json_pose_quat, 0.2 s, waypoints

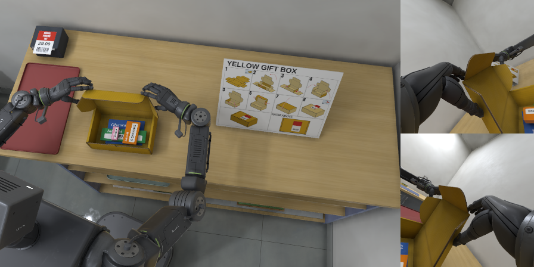R 578 1 204, 2 80 -60, 19 59 79, 69, tips 12 1 106, 18 80 106, 4 84 106, -10 85 102, -24 85 88. L 506 225 203, 45 -66 -61, -50 38 -78, 79, tips 13 7 104, 18 -85 106, 4 -85 105, -10 -85 102, -24 -85 88. Base. Camera 147 -372 1303, 33 14 -93, 40 -92 0
{"right": {"position": [0.578, 0.001, 0.204], "rotation": [0.034, -0.087, -0.891, -0.444], "gripper": 0.069, "thumb": [0.012, 0.001, 0.106], "index": [0.018, 0.080, 0.106], "middle": [0.004, 0.084, 0.106], "ring": [-0.010, 0.085, 0.102], "little": [-0.024, 0.085, 0.088]}, "left": {"position": [0.506, 0.225, 0.203], "rotation": [0.088, -0.349, 0.825, -0.435], "gripper": 0.079, "thumb": [0.013, 0.007, 0.104], "index": [0.018, -0.085, 0.106], "middle": [0.004, -0.085, 0.105], "ring": [-0.010, -0.085, 0.102], "little": [-0.024, -0.085, 0.088]}, "base": [0.000, 0.000, 0.000]}

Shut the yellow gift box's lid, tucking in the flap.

{"right": {"position": [0.566, 0.017, 0.204], "rotation": [0.098, -0.091, -0.896, -0.423], "gripper": 0.074, "thumb": [0.013, -0.006, 0.104], "index": [0.018, 0.085, 0.105], "middle": [0.004, 0.085, 0.106]}, "left": {"position": [0.506, 0.208, 0.203], "rotation": [0.026, -0.356, 0.828, -0.432], "gripper": 0.078, "thumb": [0.013, 0.006, 0.105], "middle": [0.004, -0.084, 0.105]}}
